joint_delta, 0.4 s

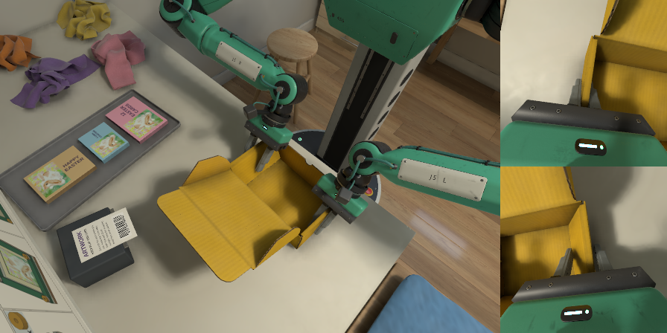R joints 60 24 -94 117 26 -89 97, 488 -16 41, 53 4 -85, 0 -100 -4, 42. L joints 80 49 -120 125 23 -65 100, 503 213 26, 55 -1 -83, -2 -100 0, 9. Torso joints 668. Base. Camera 842 288 710, -42 -37 -83, -71 70 5

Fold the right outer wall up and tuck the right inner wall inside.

R498493485490467484509499 L480498496491455499520498 B500500500
